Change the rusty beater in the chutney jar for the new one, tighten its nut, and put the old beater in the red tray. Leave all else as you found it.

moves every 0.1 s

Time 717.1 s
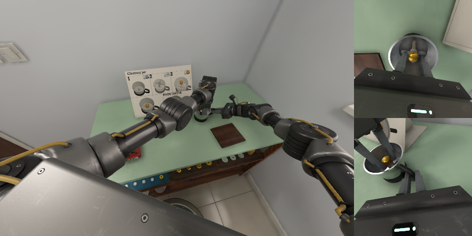C549 R561645394431552550558499581013e601581298 L542642388500600500494500600030e498579325 E518549

L499499500500436500500e502495500
L499499499500436500500e501500500
L500499500500436500500e501497499
L500499499500436500500e501499500
L500499500500436500500e499502500
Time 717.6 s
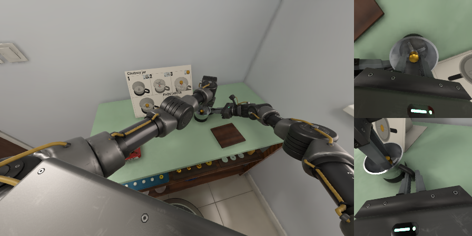C549 R561645394431552550558499581013e601581298 L542642388500600500407500536030e499577325 E518549

L500500500500436500500e499502500
L499500500500436500500e499501501
L500500500500436500500e500499500
L500499500500443500470e499501500
L500500500500482499500
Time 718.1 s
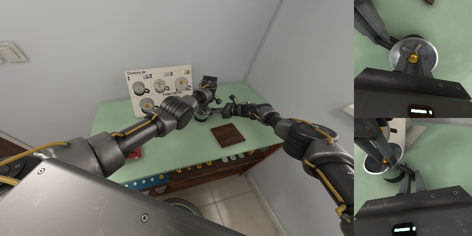C549 R561645394431552550558499581013e602581298 L542642388500600500418500442030e499578325 E518549

L500500500500526499500
L499501500500556500500
L500500500500564500500
L500500500500565500500
L501500500500565500500
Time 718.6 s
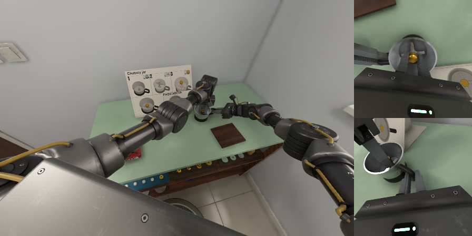C549 R561645394431552550558500581013e602581298 L542642388500600499403500525023e495584326 E518549

L501500500501565500500
L501500500501565499500
L501500500501565499500
L501500500500566500500
L501500499500566500500
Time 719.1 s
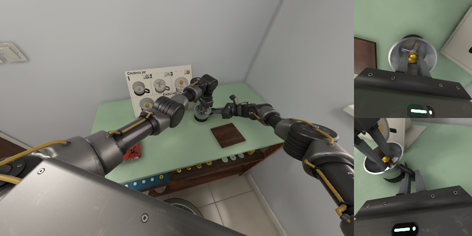C549 R561645394431552550559499581013e602581298 L541642388500600500474500597023e492581329 E518549

L502500499500565500500
L502500499500565500500e500487503
L502500499500565500500e501495500
L502500499500565499500e500502499
L501500498500565499500e500502500
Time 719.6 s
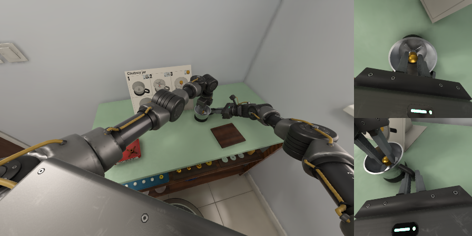C549 R561645394431552550558499581013e602581298 L541642388500600500563500578023e492575332 E518549

L501500498500565499500e499502500
L501500498500565500500e501499500
L501500499500565500500e501498500
L501500499500565500500e501498500
L501500499500565500500e501497500
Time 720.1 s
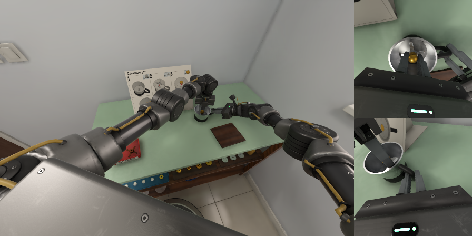C549 R561645394431552550558499582013e602581298 L542642388500600500597500474023e491575332 E518549

L500500499500561500500e501499500
L500500499500541500500
hold
L500500499500505500500
hold
